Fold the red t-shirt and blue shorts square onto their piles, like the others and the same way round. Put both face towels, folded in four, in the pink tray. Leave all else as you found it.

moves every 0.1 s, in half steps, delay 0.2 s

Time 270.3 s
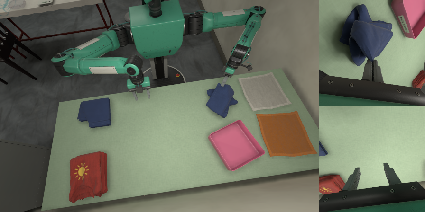C566 R466676341503597475599500514059e373635373 L591704375477586455452450428002e648665482

L485424482505522479500e496448436
L485428482498526479500e492450448
L489432485495528479500e491456460
L489434485496528478500e490454459
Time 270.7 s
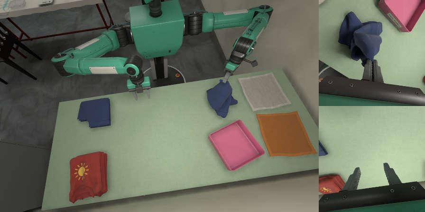C566 R466676341503597475599500514059e373635373 L588688371484592464436462433002e648655467

L489436485498528479500
L489438485497528481500
L490440486495530479500
L490442486496530478500
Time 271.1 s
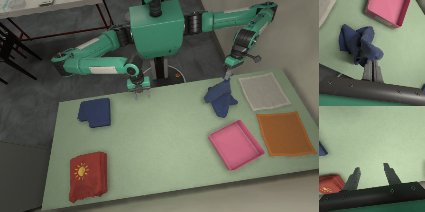C566 R466676341504597475599500514059e373635373 L586674367490593464419472449002e646646459

L490444486496528478500
L489446485496528478500
L488446486495528479500
L488446486495528479500e481462475
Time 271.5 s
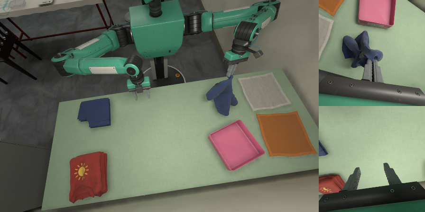C566 R466676341504597475599500514059e373635373 L584663364497593463407484468002e643639453

L486448485496528478500e482460477
L484448484496530478500
L483450483497530481500
L481450482497530481500
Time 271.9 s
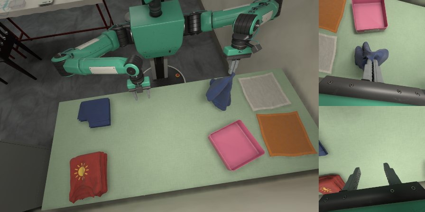C566 R466676341503597475599500514059e373635373 L582652360503592460401498489002e640631447

L477448481497530481500
L474448482497530481500
L471450479497530483500
L468450480497530483500e471464472
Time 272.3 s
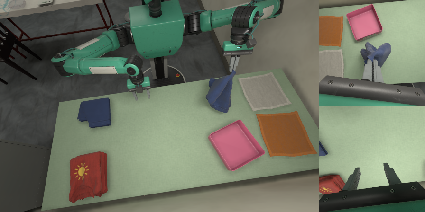C566 R466676341504597475599500514059e373635373 L578642356507590458401512511002e635624442

L463450479497530483500e468462473
L461450480498532482500
L457452477498532482500
L456452476497532483500
